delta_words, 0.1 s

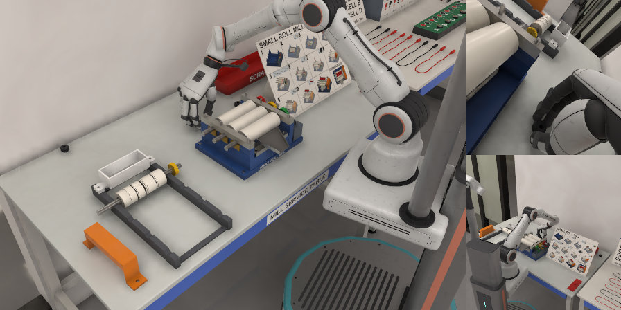R -113 938 1357, 0 100 0, -70 0 -71, 17, tips 21 48 177, 34 86 178, 9 87 178, -14 57 90, -30 56 81. Base. Camera 1762, 0 63 78, 100 0 0

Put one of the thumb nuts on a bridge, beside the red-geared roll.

R right 1 up 5 close 15t503525492i498486495m499488495r500500496l501500498 B500500500
